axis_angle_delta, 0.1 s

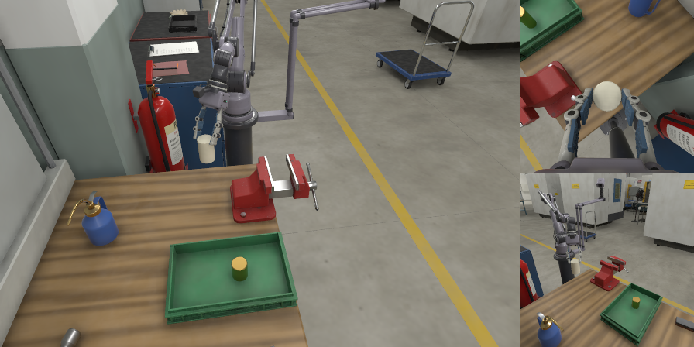R 290 -120 996, 39 -31 -86, -62 -79 0, 49. Camera 1154 -77 1555, -76 11 -64, 15 99 0

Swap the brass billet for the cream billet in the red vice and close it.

position: 0.2 0.3 0.3; rotation: -0.03 -0.25 0.97 0.3; gripper: 3.9
